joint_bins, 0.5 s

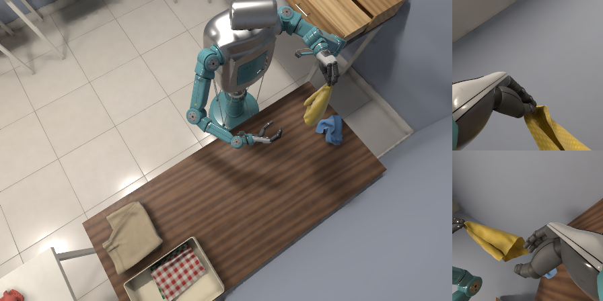R joints 34 40 -34 90 151 -43 1, 509 -115 279, -26 93 26, 96 27 0, 40, tips 15 19 125, 21 74 126, 4 75 126. L joints 91 27 -44 121 22 -85 51, 545 79 570, 79 -20 -58, -56 14 -82, 0, tips 13 -41 125, 21 -47 125, 4 -50 125. Torso joints 306. Base. Camera 783 -613 1487, -24 16 -96, 55 83 0

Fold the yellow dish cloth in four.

128 128 128 128 128 128 128 107 128 128 128 128 128 128 128 128 128 128 128 128 128 128 128 128 0 128 128 128 128 128 128 128 128 128 128 128 128 128
